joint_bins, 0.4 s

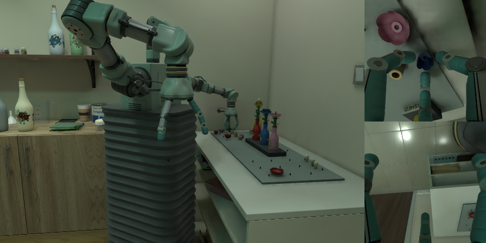R joints -17 125 11 110 -85 84 90, 388 -426 280, 0 0 -100, 0 100 0, 142, tips 0 -82 147, 71 41 147, -71 41 147. L joints 111 106 -125 64 -115 89 58, 159 771 42, 0 0 -100, -57 82 0, 36, tips 0 27 146, 22 -13 146, -22 -12 146. Torso joints 333. Base. Camera 766 -1101 451, -46 87 -19, 88 47 1

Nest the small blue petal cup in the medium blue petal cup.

128 128 128 128 128 128 128 255 128 128 128 128 128 128 128 128 128 127 128 129 130 128 128 129 71 128 131 129 132 126 130 124 126 130 128 128 128 128
